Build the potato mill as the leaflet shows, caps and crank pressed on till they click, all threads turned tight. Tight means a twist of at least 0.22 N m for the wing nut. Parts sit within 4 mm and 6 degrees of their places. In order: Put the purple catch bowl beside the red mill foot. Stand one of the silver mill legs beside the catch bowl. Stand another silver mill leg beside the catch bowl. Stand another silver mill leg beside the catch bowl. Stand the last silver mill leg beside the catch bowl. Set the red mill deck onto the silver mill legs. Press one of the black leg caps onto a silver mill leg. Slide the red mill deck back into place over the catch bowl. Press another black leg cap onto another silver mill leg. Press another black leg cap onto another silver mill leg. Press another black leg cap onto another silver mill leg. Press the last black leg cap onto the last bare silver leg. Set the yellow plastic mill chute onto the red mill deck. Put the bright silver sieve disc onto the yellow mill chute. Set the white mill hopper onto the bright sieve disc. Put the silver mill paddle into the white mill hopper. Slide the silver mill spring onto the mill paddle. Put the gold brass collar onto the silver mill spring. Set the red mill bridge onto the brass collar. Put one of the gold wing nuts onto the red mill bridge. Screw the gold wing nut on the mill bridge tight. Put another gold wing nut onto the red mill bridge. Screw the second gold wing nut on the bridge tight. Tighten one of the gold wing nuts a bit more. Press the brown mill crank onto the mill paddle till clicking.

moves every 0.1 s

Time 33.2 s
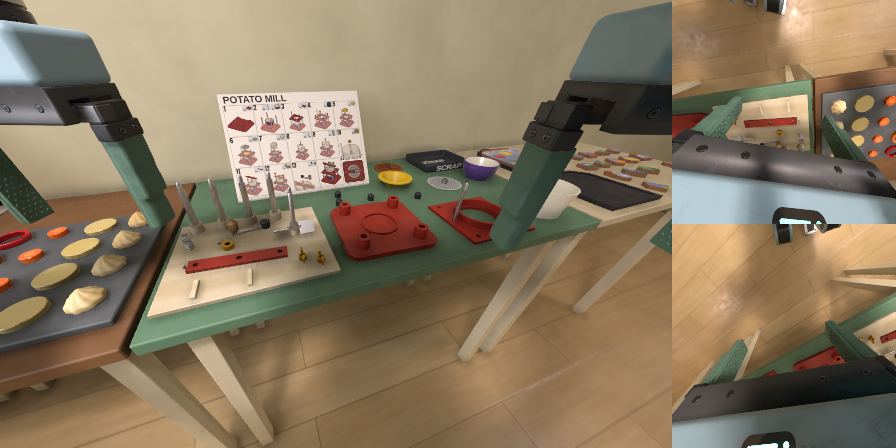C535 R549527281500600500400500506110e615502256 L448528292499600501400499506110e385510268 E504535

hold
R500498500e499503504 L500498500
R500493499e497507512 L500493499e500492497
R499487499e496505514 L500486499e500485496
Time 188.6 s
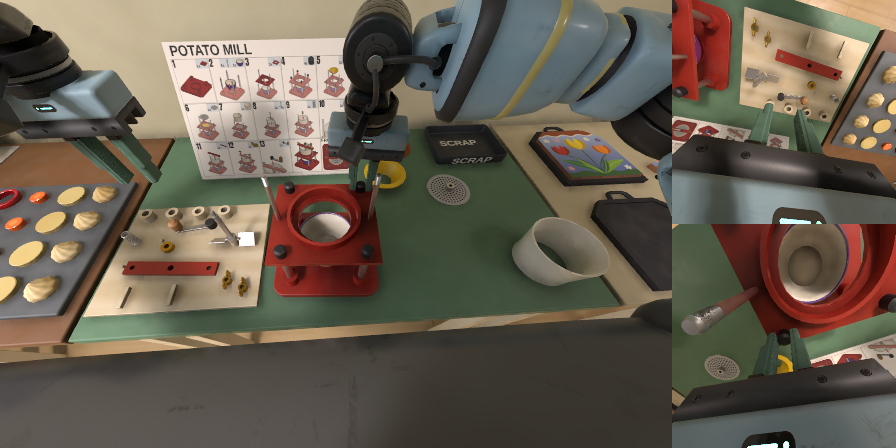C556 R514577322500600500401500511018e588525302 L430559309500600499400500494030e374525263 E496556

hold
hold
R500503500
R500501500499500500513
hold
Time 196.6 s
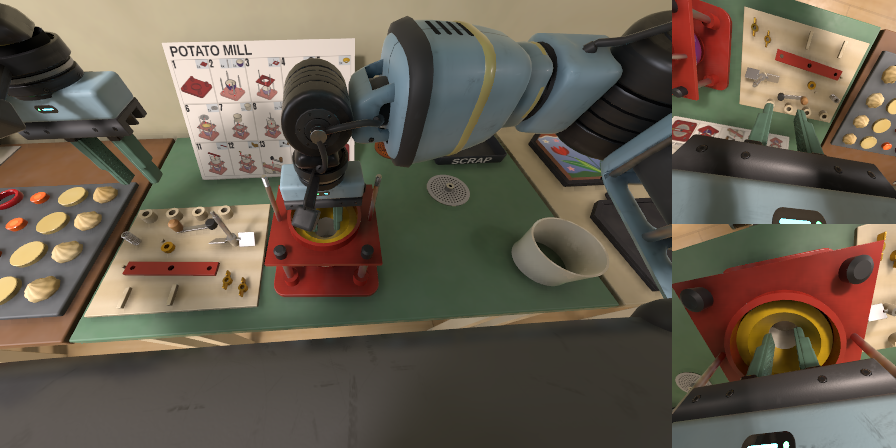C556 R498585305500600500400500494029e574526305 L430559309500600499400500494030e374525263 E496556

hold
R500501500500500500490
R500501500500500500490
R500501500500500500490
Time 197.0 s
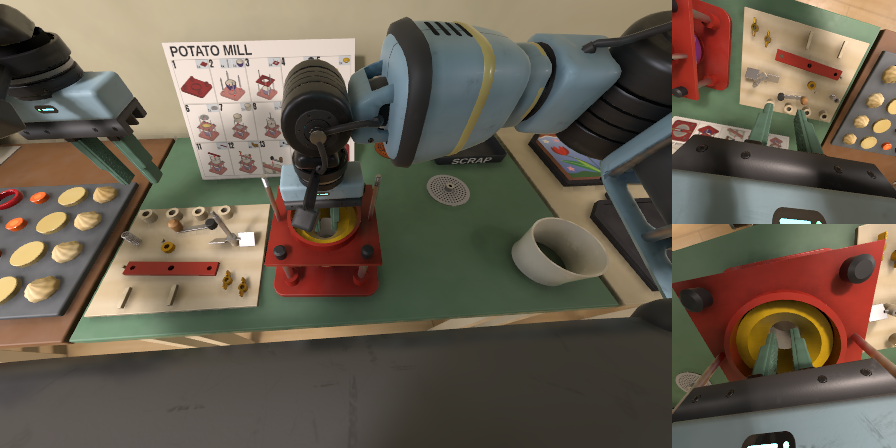C556 R498585305500600500400500494019e574526305 L430559309500600499400500494030e374525263 E496556

R500501500500500500496
hold
hold
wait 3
R500486500
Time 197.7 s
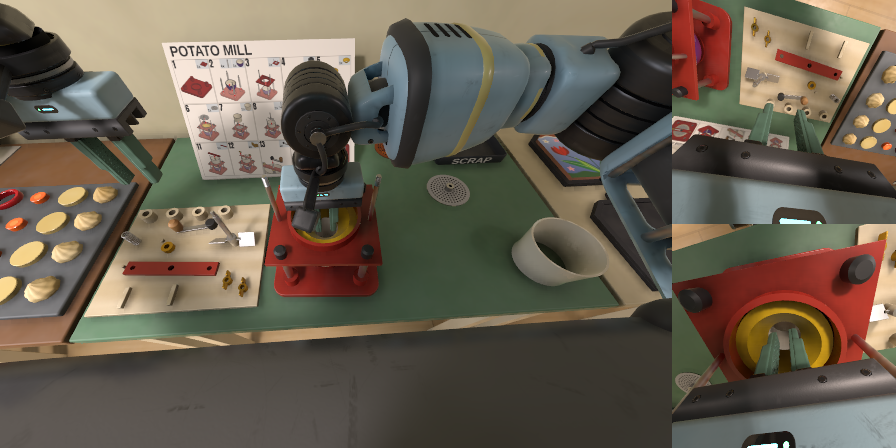C556 R498585305500600499400500494015e574526305 L430559309500600499400500494030e374525262 E496556

R501472501
R509464505
R520463511500500500505
R532475519
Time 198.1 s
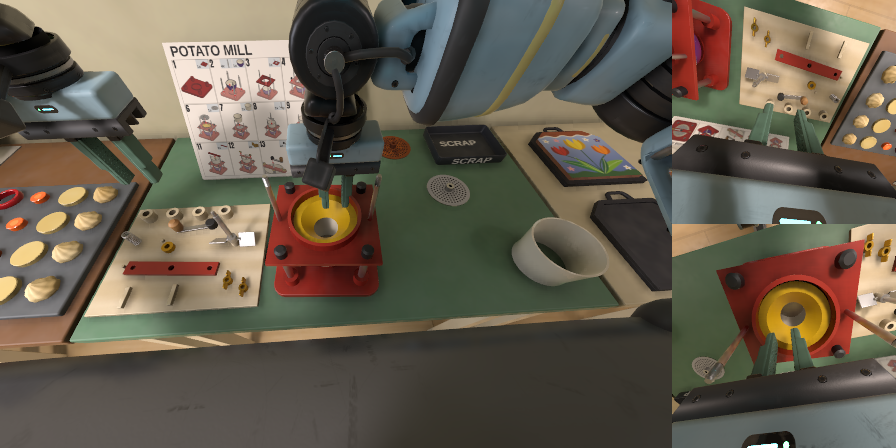C556 R504570309500600500400500494020e579520303 L430559309500600499400500494030e374525263 E496556

R541490524500500500503e537496491
R545501526
R545507525500500500503
R546511526
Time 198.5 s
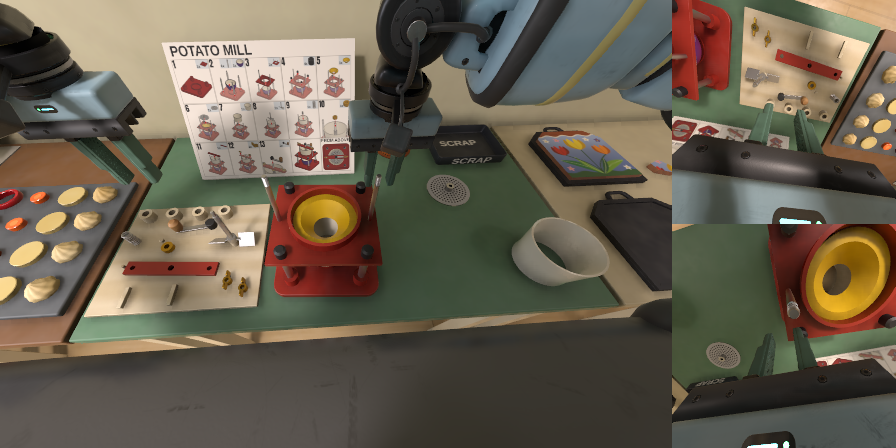C556 R524571320499600500400499494026e595521299 L430559309500600499400500494030e374525263 E496556

R546512526500500499503
R545513525
R545514525500500500503
R545514526e524507487
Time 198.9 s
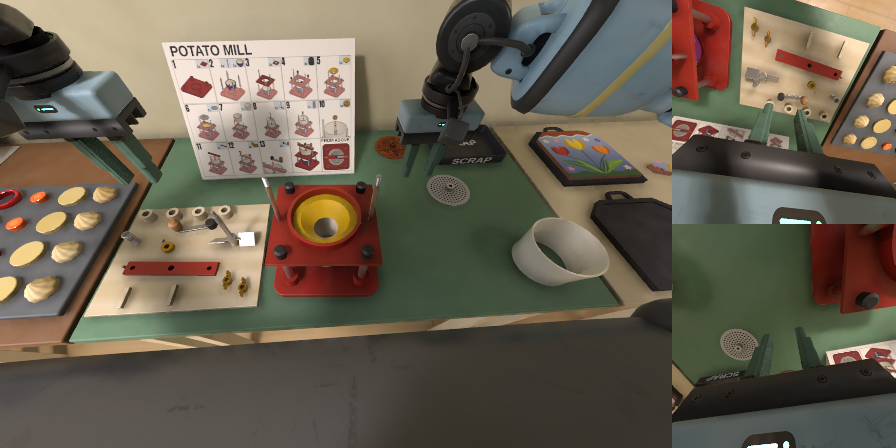C556 R543577331499600500400499494032e608527293 L430559309500600499400500494030e374525263 E496556

R544513525500500499503
R544513525
R545515525500500500503
R545515525
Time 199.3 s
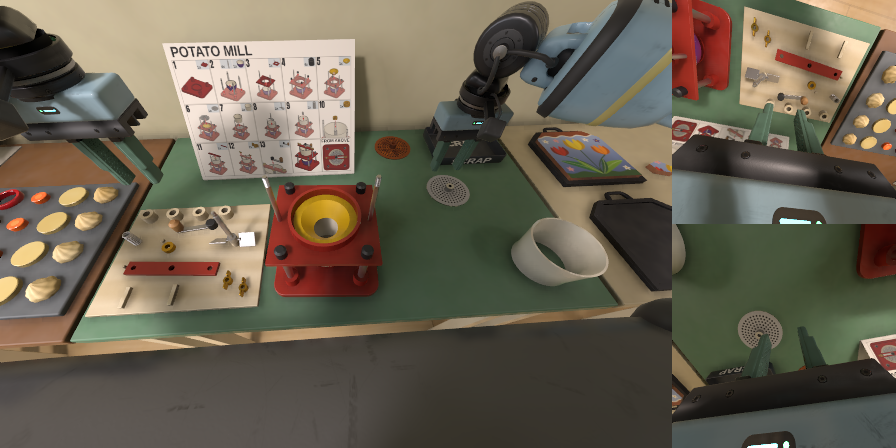C556 R563583342499600499400499493038e616531289 L430560310500600499400500494030e374525263 E496556

R543518524
R535528520
R526536515
R515535508
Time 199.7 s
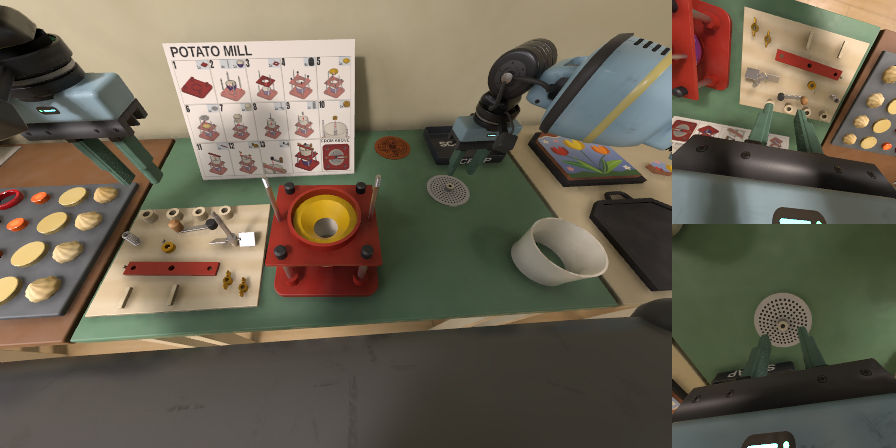C556 R577596350499600499400499494038e619537287 L430560310500600499400500494030e373525262 E496556

R505527503e500506500
R501515501e499502501
hold
hold
hold
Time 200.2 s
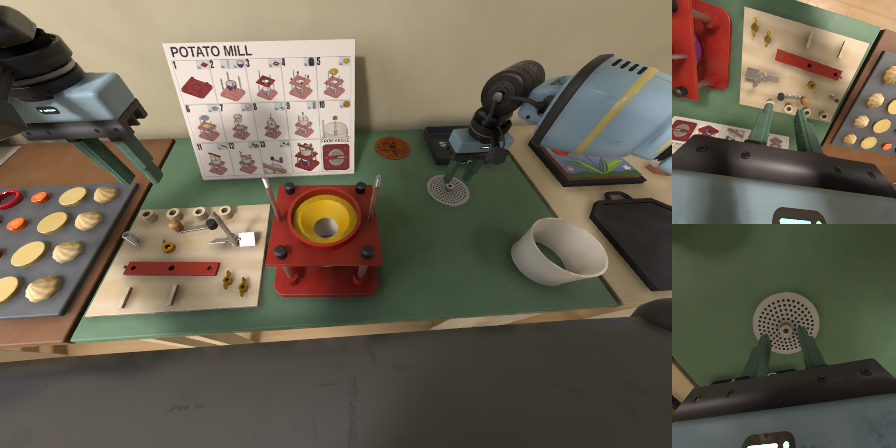C556 R578601351499600500400499494038e619539287 L430560310500600499400500494030e373525263 E496556

hold
R498509501500500499500
R497519502
R498522502
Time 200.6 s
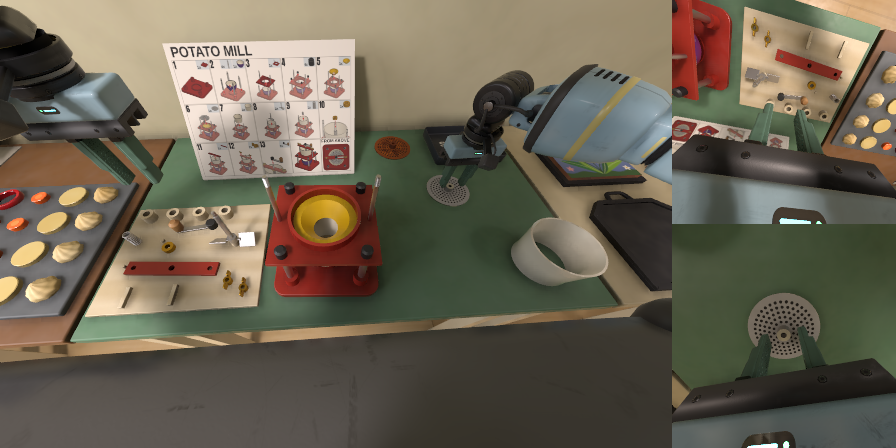C556 R577607351500600500400500494038e618541288 L430560310500600499400500494030e374525263 E496556

R500518501
R500511501
hold
hold
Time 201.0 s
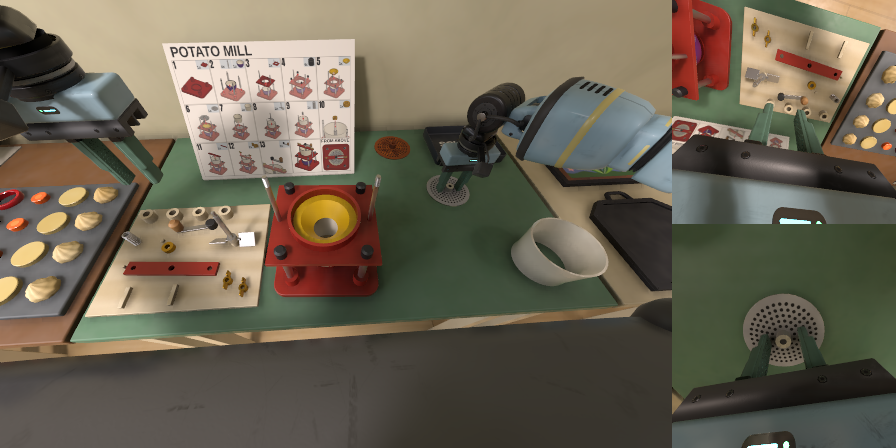C556 R577611352500600500400500494038e617543288 L430560310500600499400500494030e374525263 E496556

R500499500501500500462
hold
hold
R500500500
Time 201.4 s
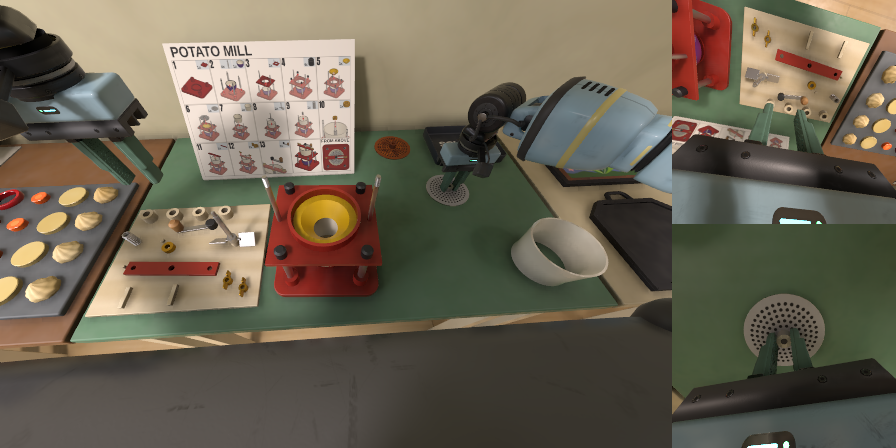C556 R577610352500600501400500494018e618543288 L430560310500600499400500494030e374525263 E496556

hold
hold
R499487499
R497472498
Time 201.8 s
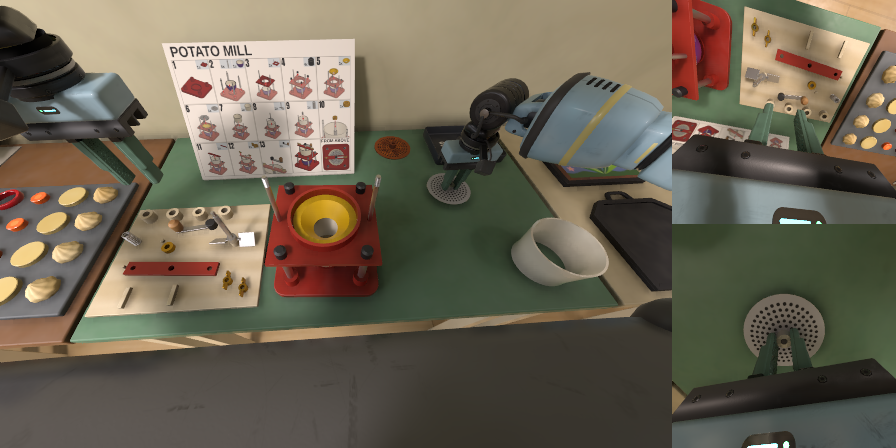C556 R576607351500600501400500494018e618542288 L430560310500600499400500494030e373525262 E496556

R490459495
R482454490
R473455485
R467462481e493480504
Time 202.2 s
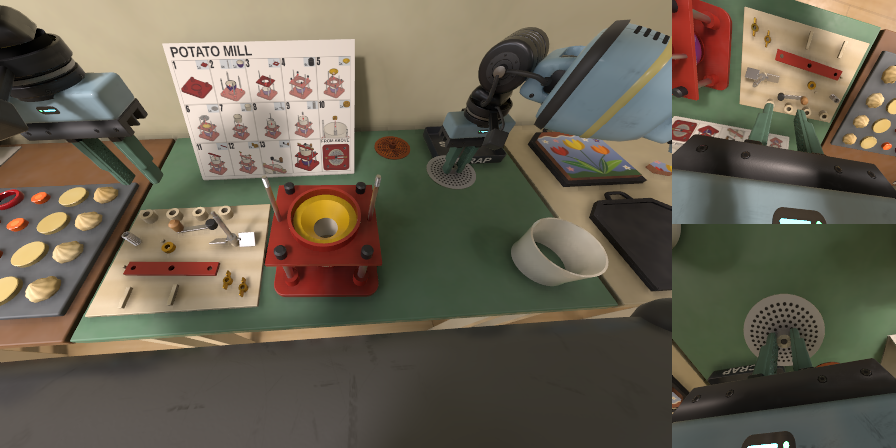C556 R567588346500600501400500494018e618535288 L430560310500600499400500494030e373525263 E496556

R463466480
R463467480
R462467479
R462467479
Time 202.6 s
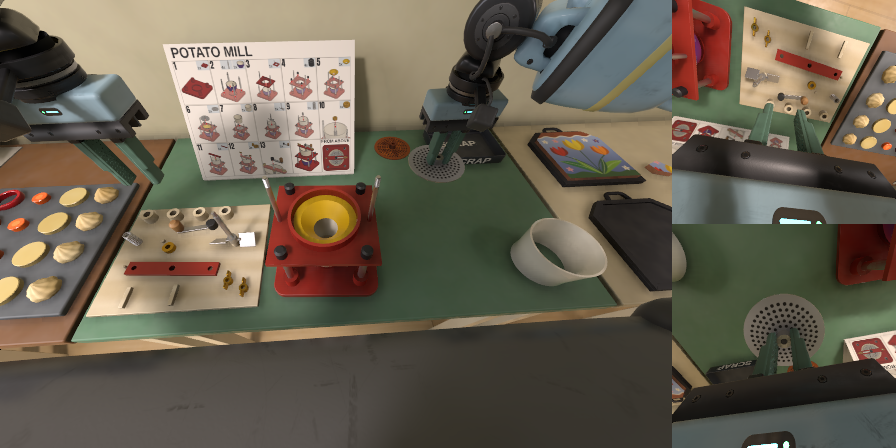C556 R551574337501600501400501494018e613528291 L430560310500600499400500494030e373525263 E496556

R463467478
R463467478e481481507
R463468479e477478507
R462468479e475479507
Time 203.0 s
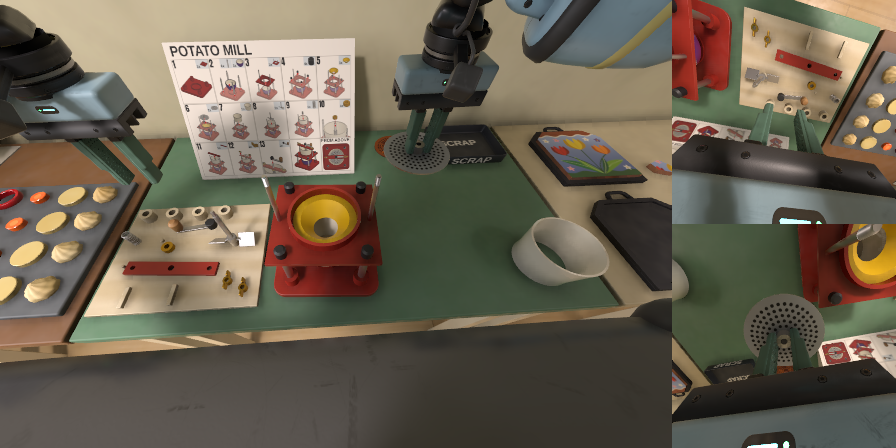C556 R535559327501600500400501494018e604519294 L430559309500600499400500494030e374525263 E496556

R460470478e472480507
R459476477e469482507
R457483476e469485506
R455490474e465487506
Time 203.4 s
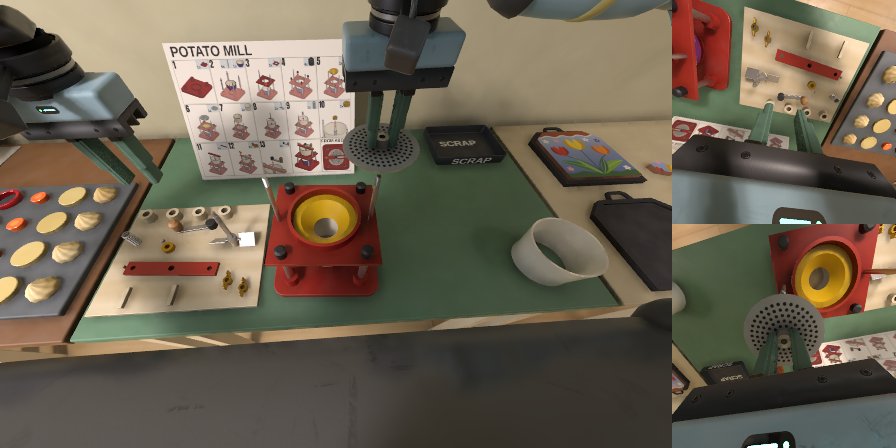C556 R516550317501600500400501493018e590511297 L430559309500600499400500494030e374525263 E496556

R454497473e464491506
R456504474500501501500e465494505
R465521479
R477537487
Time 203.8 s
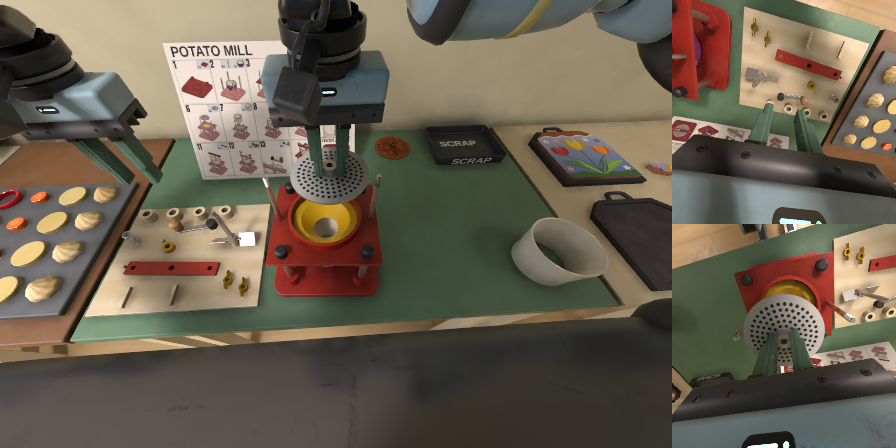C556 R499556307501600500400501494018e576509300 L430559310500600499400500494030e374525263 E496556

R489541494
R496537498
R500529499500499500500
R500520500
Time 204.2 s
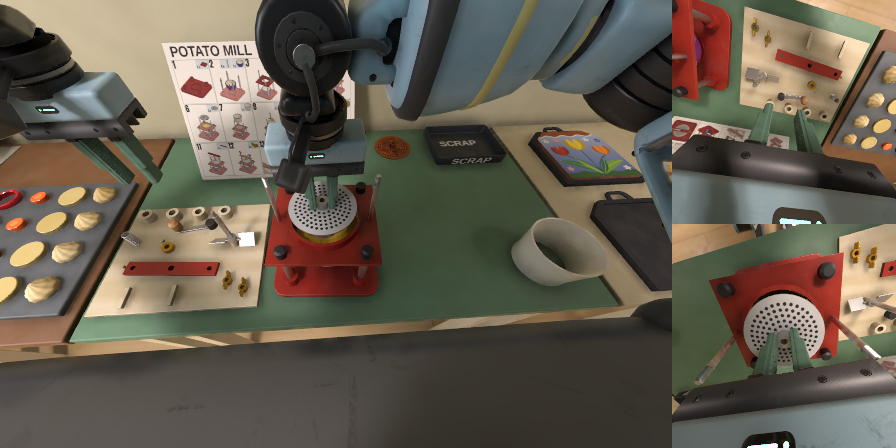C556 R497571305501600500400501494018e573517303 L430559309500600499400500494030e374525263 E496556

R500510500
hold
hold
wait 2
R501501500
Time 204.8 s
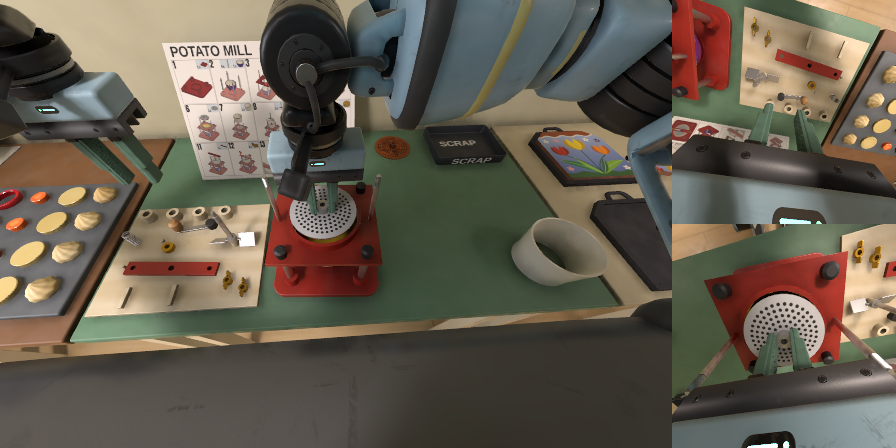C556 R497572305501600500400501494018e573518303 L430559309500600499400500494030e374525262 E496556

R502503500e502497499
R502504500e502497499
R501504499e501500500
R500505499e500504501
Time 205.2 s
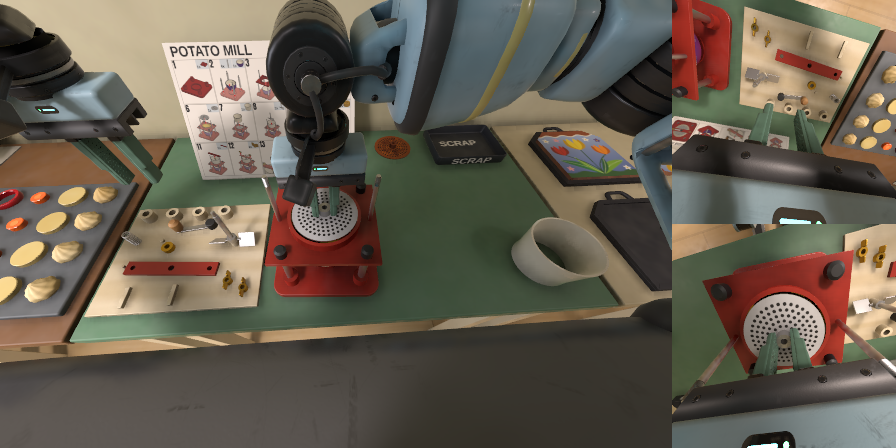C556 R498574305501600500400501494018e574518303 L430559309500600499400500494030e374525263 E496556

R500505500
R500505500
R500504500
R500504500
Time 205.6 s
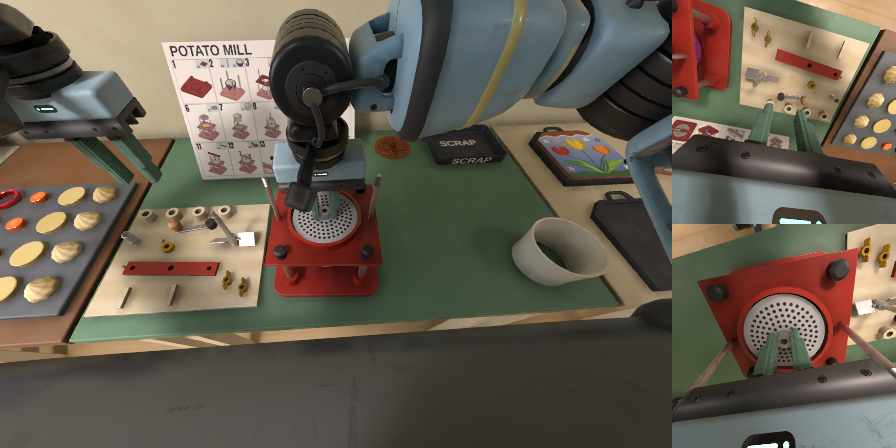C556 R498577305501600500400501494018e574519303 L430559309500600499400500494030e374525262 E496556

R500504500
R500504500
hold
hold
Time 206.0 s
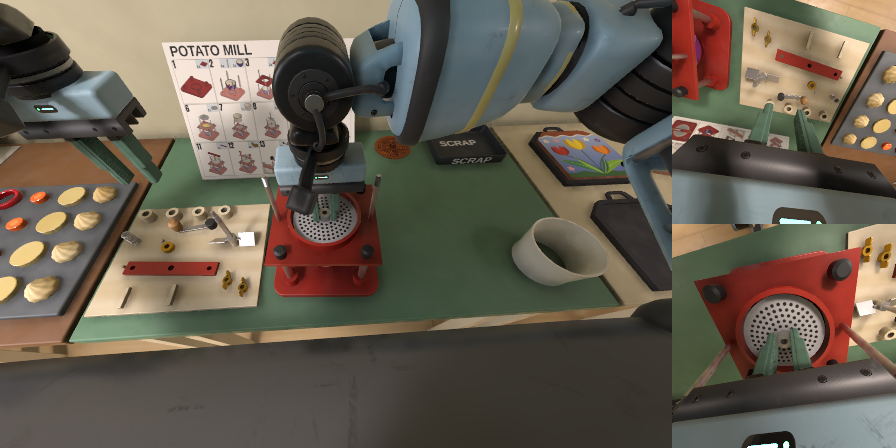C556 R498578305500600500400500494018e574520303 L430559309500600499400500494030e374525263 E496556

R500499500
hold
hold
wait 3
R500500500500500500514
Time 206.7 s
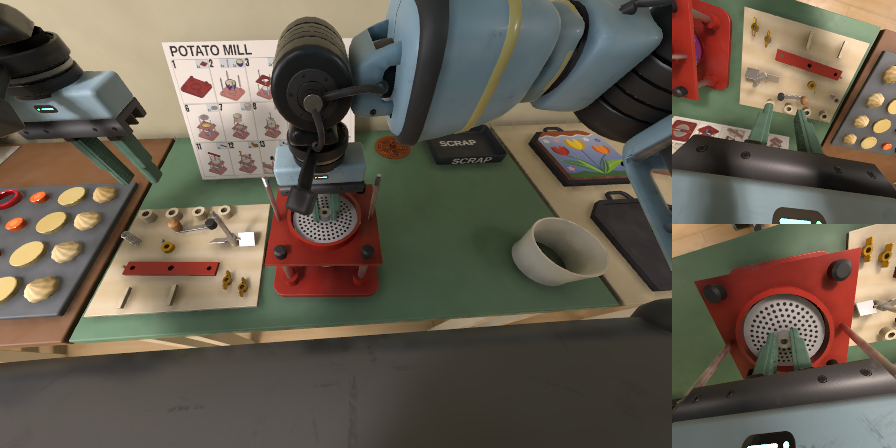C556 R498578305501600500400501494018e574520303 L430559309500600499400500494030e374525262 E496556

hold
hold
hold
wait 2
R500487500
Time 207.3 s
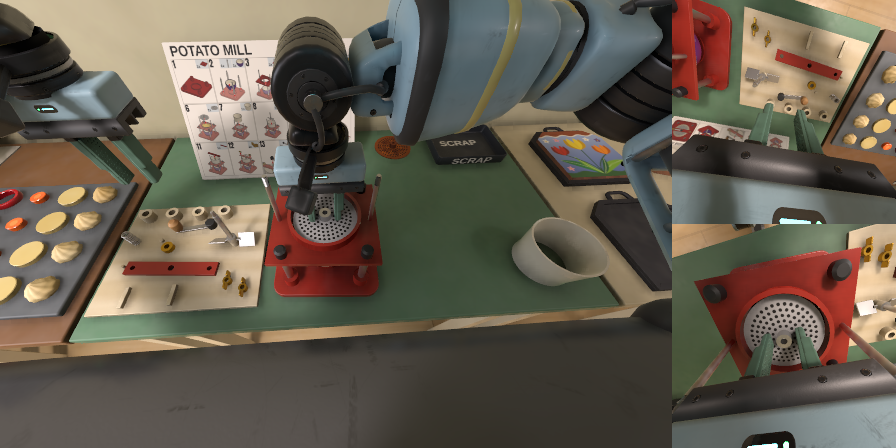C556 R498577305501600500400501494032e574520303 L430559309500600499400500494030e374525262 E496556

R500472500
R504460500500500501500
R510455499500501501504
R520454499
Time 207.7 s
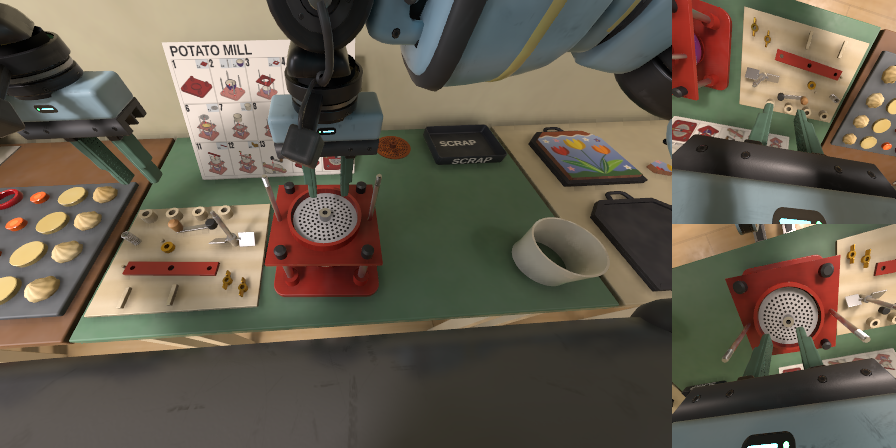C556 R501559305500600500400500494036e577513301 L430559309500600499400500494030e374525262 E496556

R530460499500501500506e526480488
R540474498500502500500
R548488497499502500505
R552498497499502499500
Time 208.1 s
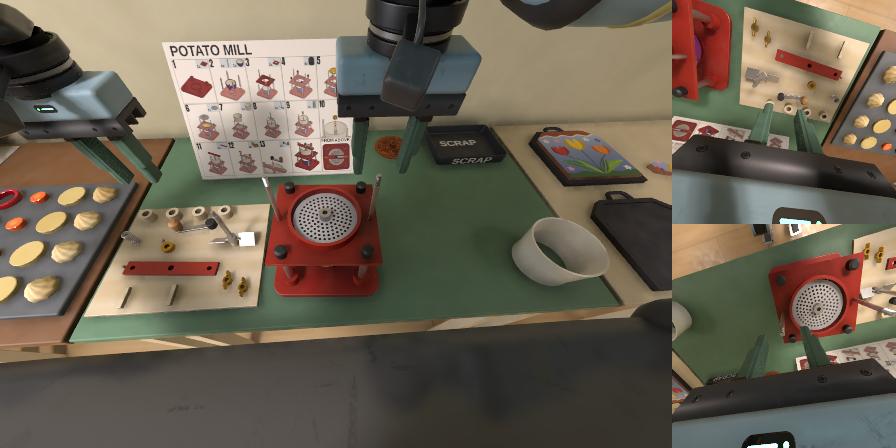C556 R520550304499600500400499497045e592509296 L430559309500600499400500494030e374525263 E496556

R552503498500503499504e547507482
R551507498e546509479
R550510497500502500504
R550513497499502500500
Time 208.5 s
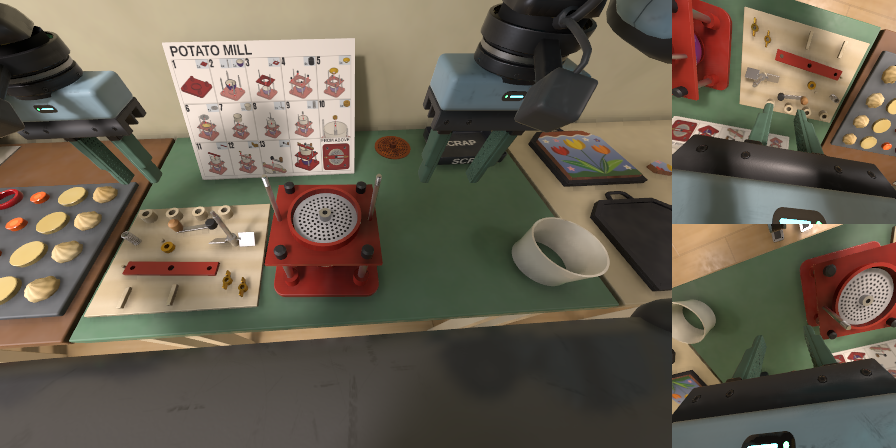C556 R542553303499600501400499500053e613514287 L430559309500600500400500494030e374525263 E496556

R550514498499502499505
R550514498500502499500
R550514498500503500504e535515465
R550515497
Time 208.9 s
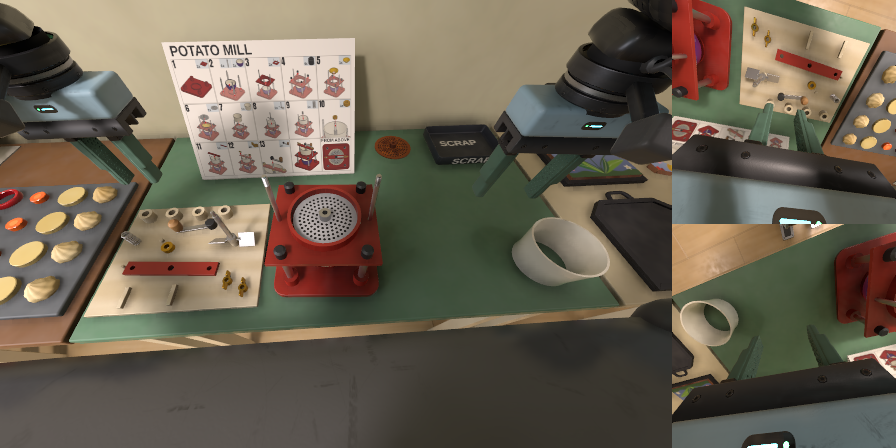C556 R564560302499600500400499504062e630522273 L430559309500600499400500494030e374525262 E496556

R550515497500502499505
R550515497500502499500
R549515498500502500504
R549515498500502500500
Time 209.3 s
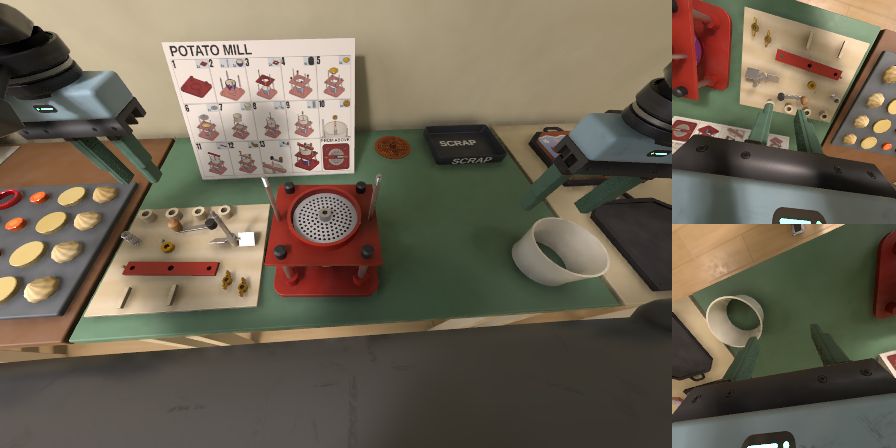C556 R586566301499600500400499507071e642531255 L430559309500600499400500494030e374525262 E496556

R550515497500503499504
R549516497
R547520497500502499500
R539529498499502500500
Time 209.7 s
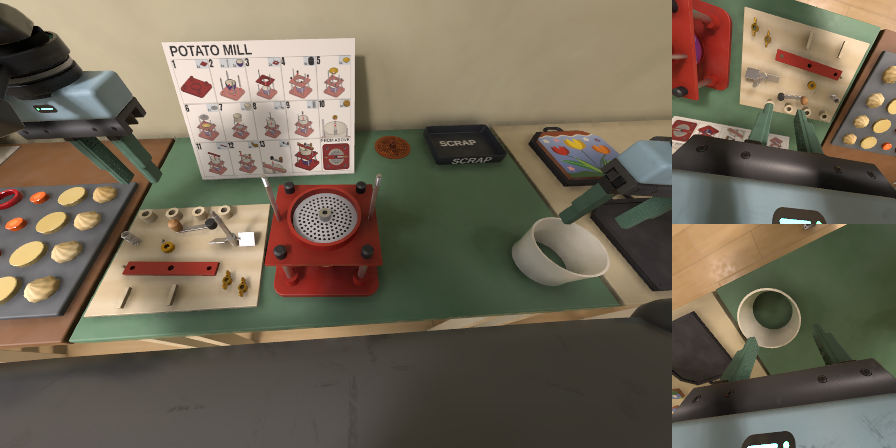C556 R607575299500600500401500510075e648536239 L430559309500600499400500494030e374525263 E496556

R530537498
R516535499
R506528499501500499503
R501515500
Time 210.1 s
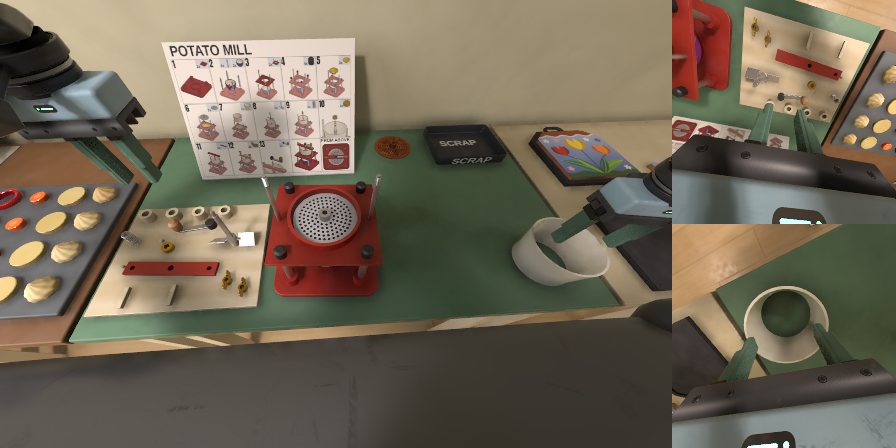C556 R613588299500600500401500511078e649539232 L430559309500600499400500494030e374525262 E496556

hold
hold
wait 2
R498510501
R497520502
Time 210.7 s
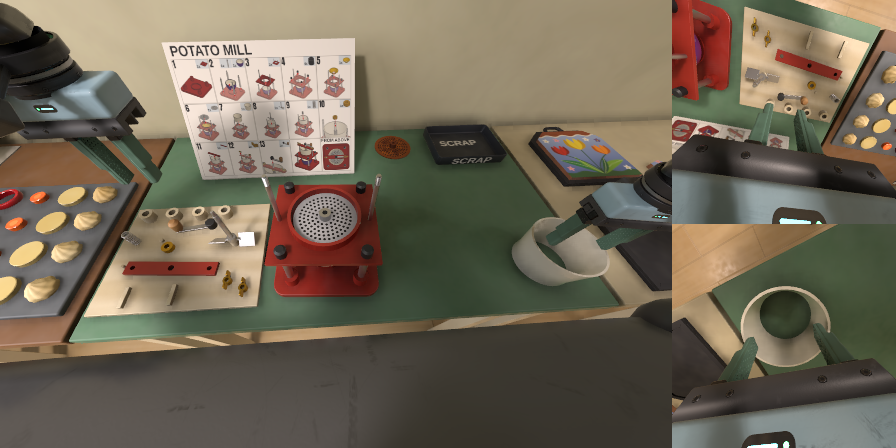C556 R613592299500600500401500511078e649539232 L430559309500600499400500494030e374525263 E496556

R498522502499500500500
R499519501499500500518
R500511500
hold
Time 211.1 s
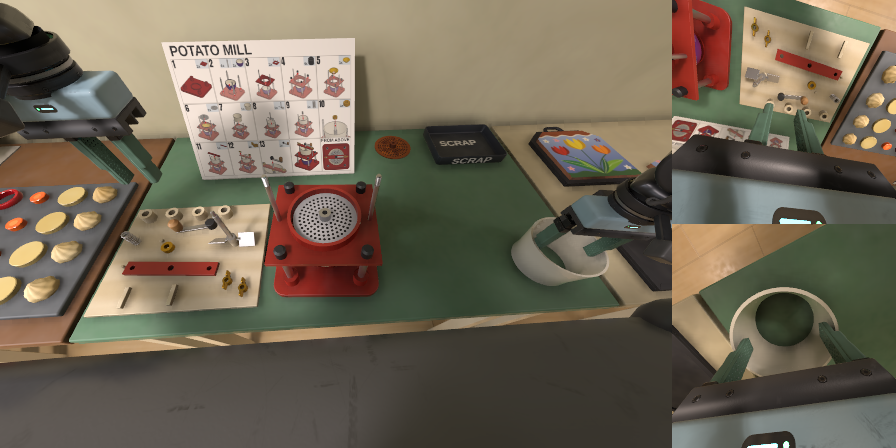C556 R612598300500600499401500511094e649539233 L430559309500600499400500494030e374525262 E496556

hold
R500500500
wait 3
R497487500
R491473501
R477465502
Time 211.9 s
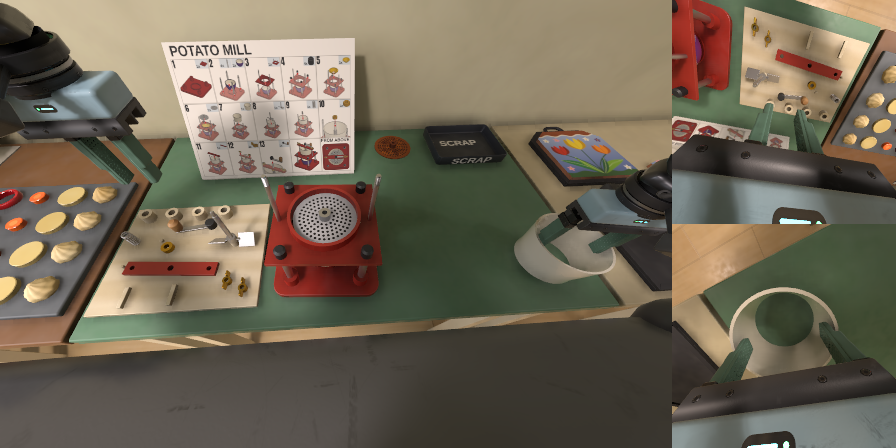C556 R610592300500600500401500511094e649539234 L430559309500600499400500494030e373525262 E496556

R463465502500499500500
R456465503500498500500
R455467503500498500500
R455468503500498501500
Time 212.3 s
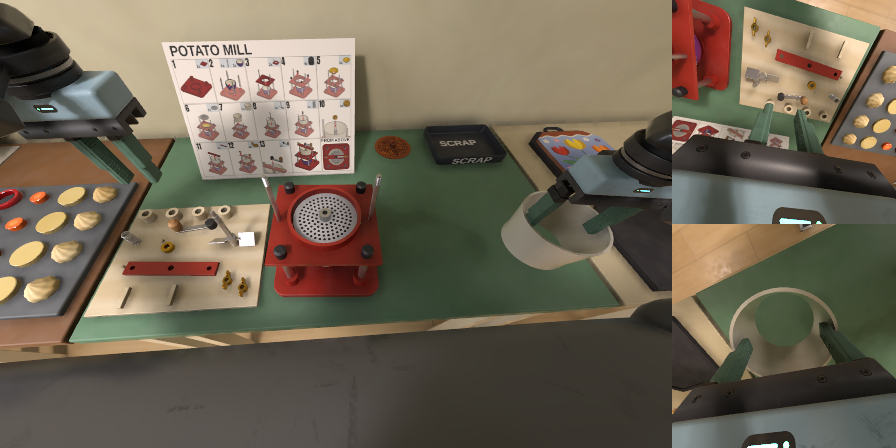C556 R593577301501600500400501509094e646536247 L430559309500600499400500494030e374525262 E496556

R455468503500498501500
R456468503500498500500
R456468503500498500500e478467534 Le501500500
R455469503500498501500e476461530
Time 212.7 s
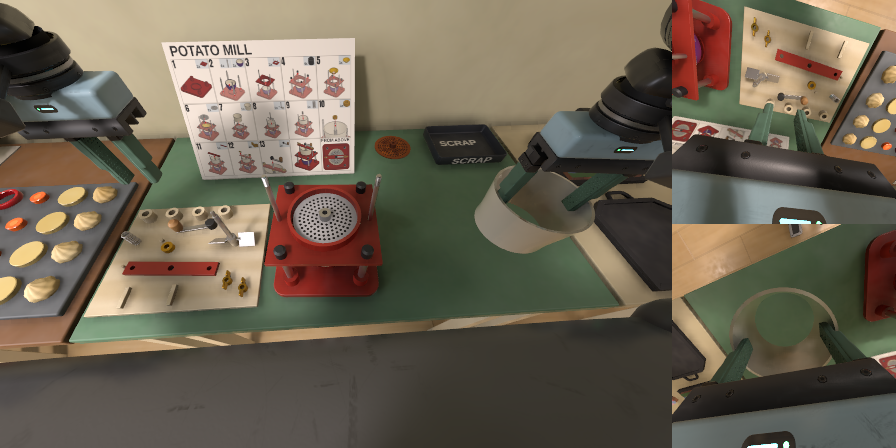C556 R574564302500600499400500506094e637529264 L430559309500600499400500494030e374525263 E496556

R455467502501498500500e471468532
R456469502500498500500
R455467503500498501500
R455468503500498501500
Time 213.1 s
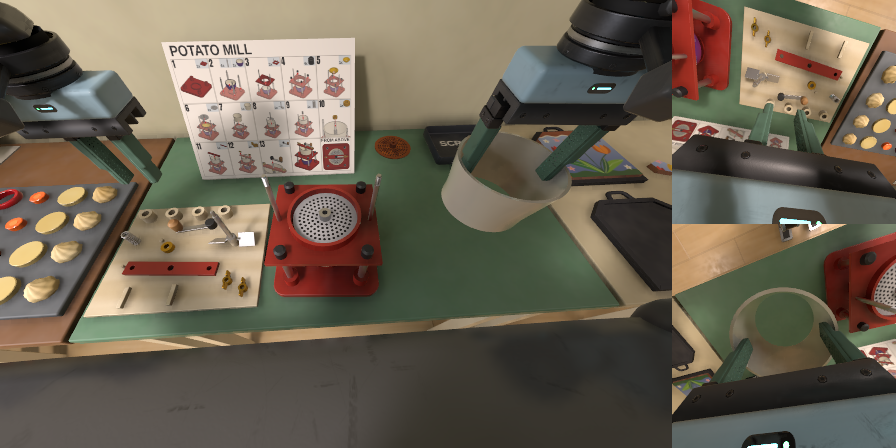C556 R554549303500600500400500503094e623516278 L430559309500600499400500494030e374525263 E496556

R455469502500498500500e461474523
R454473502500498500500e459474520
R450478502501498500500e456478519
R448488503500498500500e455484518
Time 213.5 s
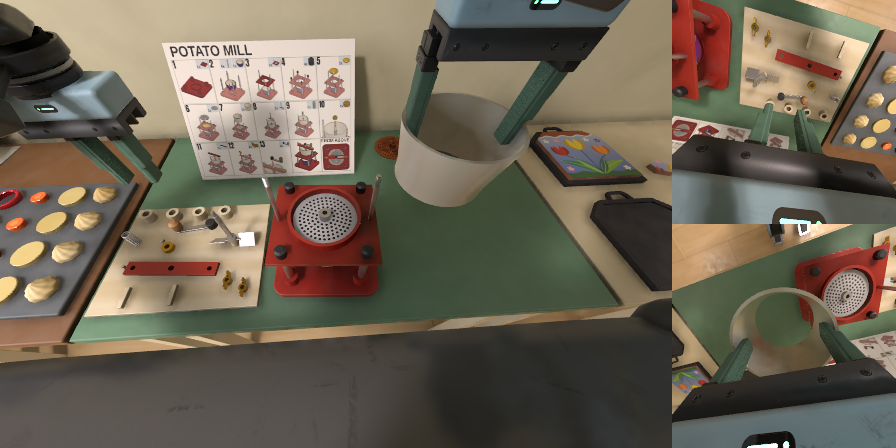C556 R533538304500600500400500500094e605505288 L430559309500600499400500494030e374525263 E496556

R447496503500497501500e454488516
R446499503501497501500
R446501503501498500500
R450509502500498500500
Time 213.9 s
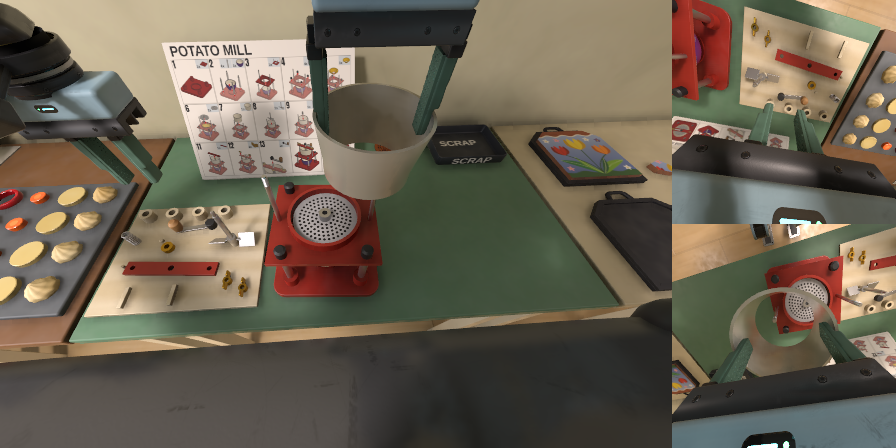C556 R510537305500600500400500496094e583501295 L430559309500600499400500494030e374525263 E496556

R457520502500498500500
R475536502e481512508
R492546501e499518508
R501543500e505519508
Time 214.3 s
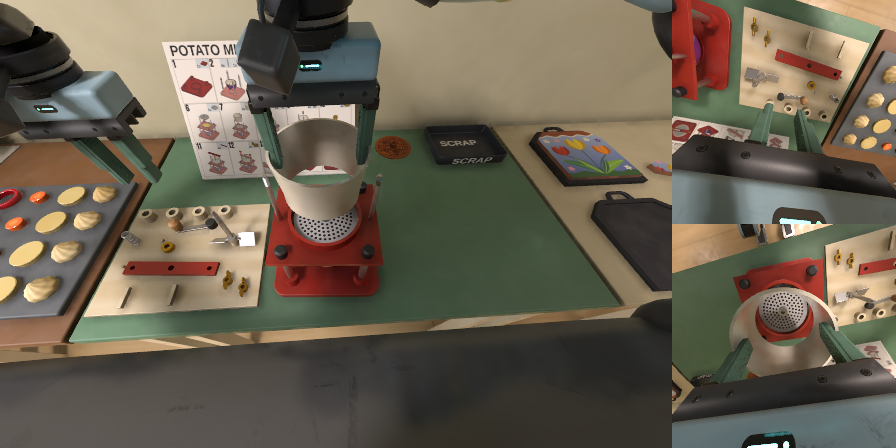C556 R497551306501600500400501494094e573506299 L430559309500600499400500494030e374525263 E496556

R501531500
R500516500
hold
R501499500
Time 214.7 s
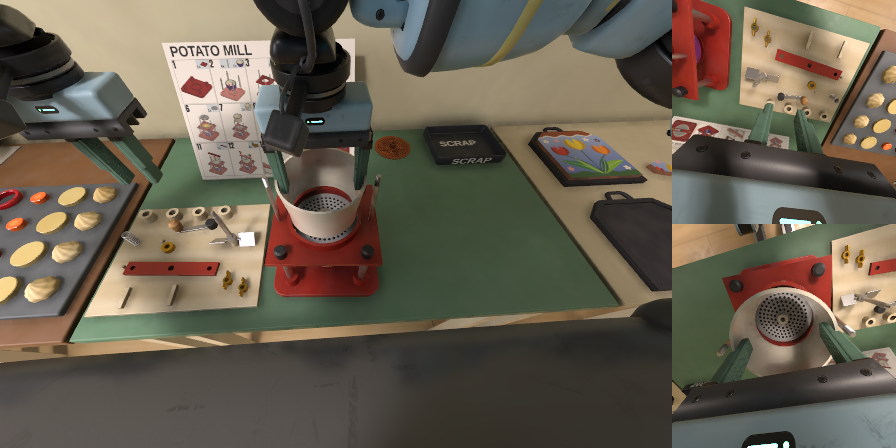C556 R497560306500600500400500494094e574510301 L430559309500600499400500494030e374525263 E496556

hold
hold
hold
hold
R500501499
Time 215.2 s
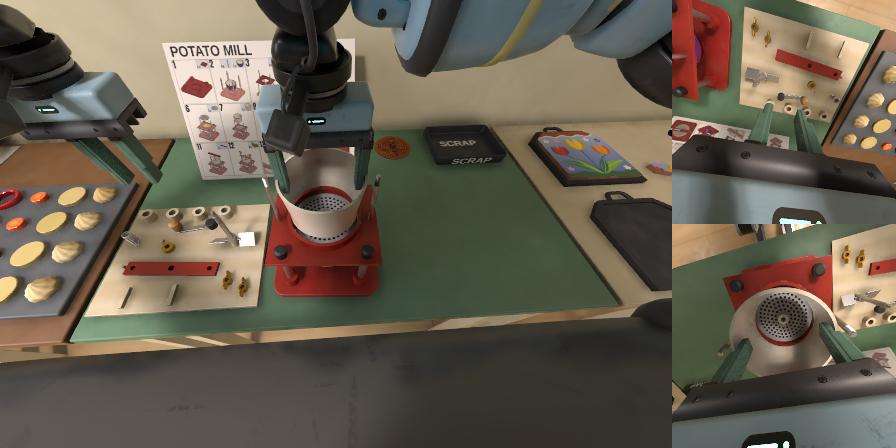C556 R498560306500600500400500494094e574510301 L430559309500600499400500494030e374525263 E496556

R500503498
R500504498
R500505499
R500505499
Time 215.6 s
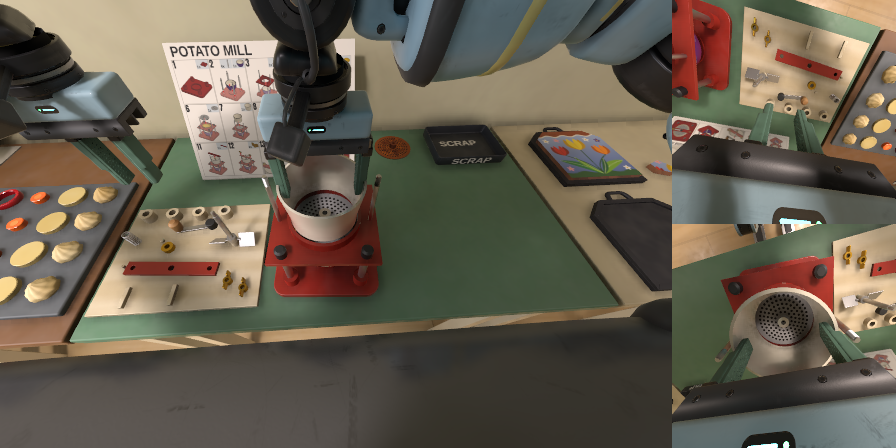C556 R498562305500600500400500494094e574511301 L430559309500600499400500494030e374525263 E496556

R500505500
R500504500
R500504500
R500504500
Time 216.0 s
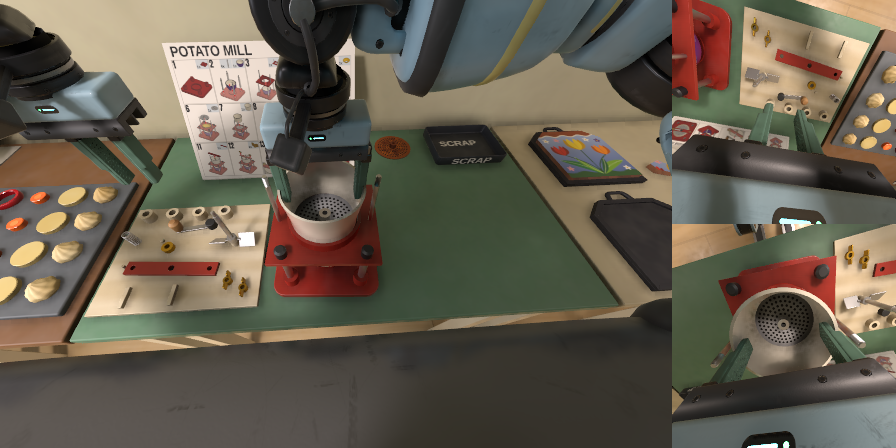C556 R498564305500600500400500494094e574512301 L430559309500600499400500494030e374525263 E496556

R500504500
R500503500
hold
hold
R500501500500499500490
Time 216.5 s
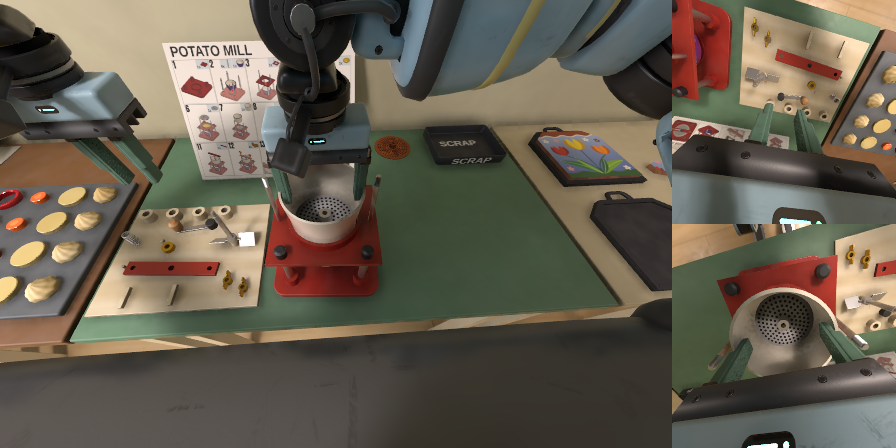C556 R498565305500600499400500494094e574513301 L430559309500600499400500494030e374525263 E496556

R500501500500499501490
R500500500501500501497
hold
hold
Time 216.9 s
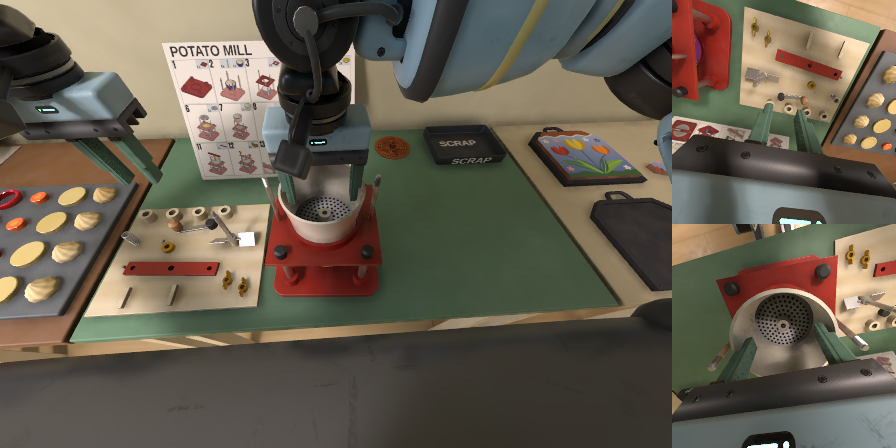C556 R498565305500600500400500494081e574513301 L430559309500600499400500494030e374525263 E496556

hold
hold
hold
R500487500
R501473500499500499500 L502500500
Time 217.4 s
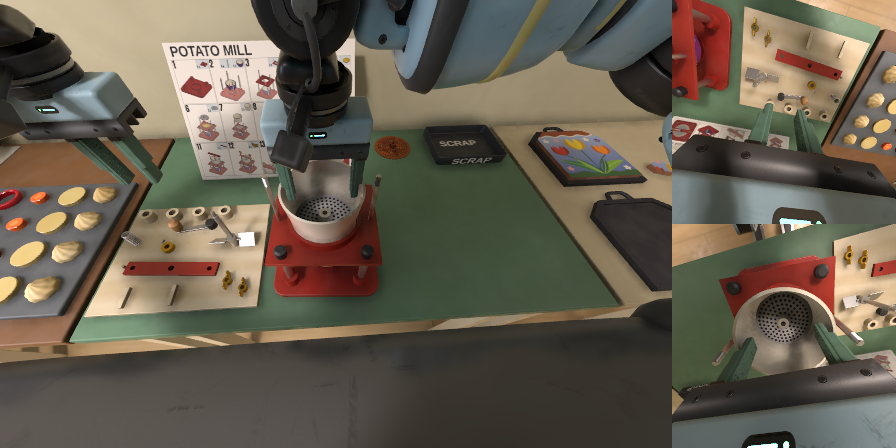C556 R498561305500600500400500494081e574512301 L430559309500600499400500494030e374525263 E496556

R505463500 L514503501
R513461501500501500500e509480491 L526510502
R530474503500502500500e526486490 L532523502
R545491504500503500500 L531533501
